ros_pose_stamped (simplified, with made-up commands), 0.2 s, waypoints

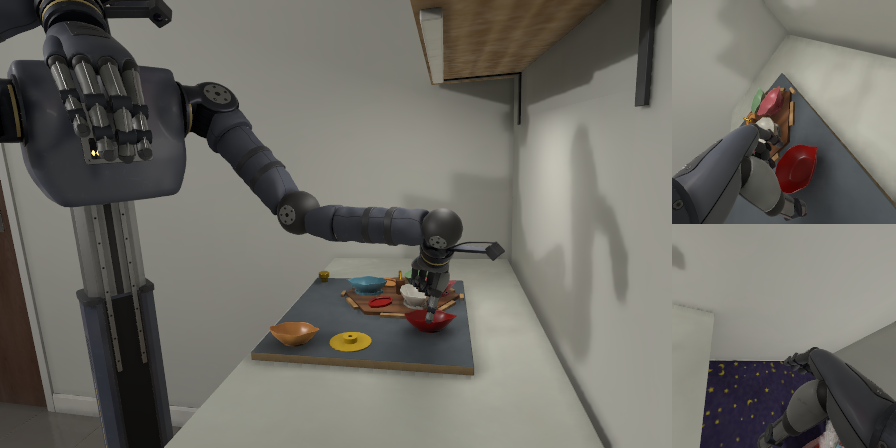R 579 -98 1257, 0 -1 -100, 100 -1 0, 96, tips 15 -12 123, 21 106 124, 4 106 125, -13 107 122, -28 104 102. L 519 477 893, -17 -13 -98, 60 -80 0, 57, tips 15 2 124, 15 -95 125, 6 -43 74, -10 -40 66, -22 -39 59. Base. Camera 1072 -217 1250, -76 62 -19, 64 77 -6
right_pose: {position: {x: 0.5787, y: -0.0979, z: 1.2568}, orientation: {x: 0.709, y: 0.705, z: -0.001, w: 0.004}}
right_gripper: {position: 0.0960}
right_thumb: {thumb_x: 0.0150, thumb_y: -0.0121, thumb_z: 0.1231}
right_index: {index_x: 0.0211, index_y: 0.1056, index_z: 0.1242}
right_middle: {middle_x: 0.0040, middle_y: 0.1063, middle_z: 0.1253}
right_ring: {ring_x: -0.0125, ring_y: 0.1067, ring_z: 0.1216}
right_little: {little_x: -0.0281, little_y: 0.1044, little_z: 0.1022}
left_pose: {position: {x: 0.5194, y: 0.4773, z: 0.8931}, orientation: {x: 0.944, y: 0.312, z: -0.101, w: 0.034}}
left_gripper: {position: 0.0568}
left_thumb: {thumb_x: 0.0148, thumb_y: 0.0023, thumb_z: 0.1243}
left_index: {index_x: 0.0154, index_y: -0.0955, index_z: 0.1254}
left_middle: {middle_x: 0.0062, middle_y: -0.0435, middle_z: 0.0739}
left_ring: {ring_x: -0.0099, ring_y: -0.0397, ring_z: 0.0658}
left_little: {little_x: -0.0217, little_y: -0.0390, little_z: 0.0593}
base: {forward: 0.0000, left: 0.0000, turn_left: 0.000}

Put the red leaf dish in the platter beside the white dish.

right_pose: {position: {x: 0.5789, y: -0.0978, z: 1.2568}, orientation: {x: 0.709, y: 0.705, z: -0.002, w: 0.004}}
right_thumb: {thumb_x: 0.0149, thumb_y: -0.0120, thumb_z: 0.1231}
left_pose: {position: {x: 0.5167, y: 0.4780, z: 0.8780}, orientation: {x: 0.944, y: 0.312, z: -0.098, w: 0.033}}
left_gripper: {position: 0.0494}
left_thumb: {thumb_x: 0.0148, thumb_y: -0.0027, thumb_z: 0.1243}
left_index: {index_x: 0.0144, index_y: -0.0905, index_z: 0.1254}
left_middle: {middle_x: 0.0062, middle_y: -0.0435, middle_z: 0.0740}
left_ring: {ring_x: -0.0099, ring_y: -0.0398, ring_z: 0.0660}
left_little: {little_x: -0.0215, little_y: -0.0390, little_z: 0.0593}
base: {forward: 0.0001, left: 0.0000, turn_left: 0.000}
